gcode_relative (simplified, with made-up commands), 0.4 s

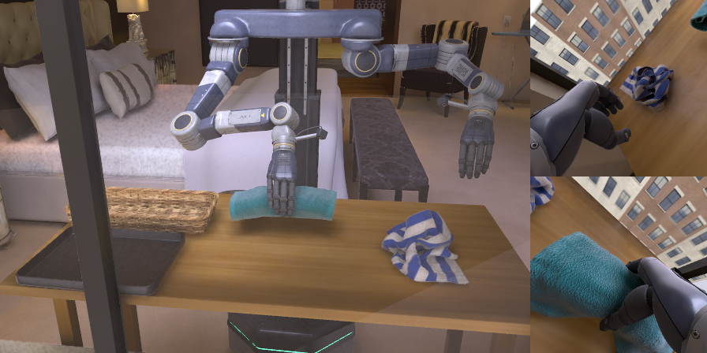R 472 29 80, 0 0 -100, 100 7 0, 87, tips 16 -4 125, 20 101 125, 4 96 126, -12 98 121, -28 105 101. L 418 482 172, 14 -1 -99, -93 33 -14, 36, tips 15 -21 124, 21 -72 125, 4 -72 125, -13 -72 121, -27 -74 109. Base. Camera 1648 150 617, -92 -14 -36, -15 99 -1

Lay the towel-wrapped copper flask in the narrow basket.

T1 G91 G1 X0.8 Y-43.6 Z48.5 A0.0 B0.0 C0.0 S72.1
T1 M100 (thumb) 0.1 0.9 -0.8
T2 G91 G1 X0.0 Y0.0 Z0.0 A0.0 B0.0 C0.0 S35.8
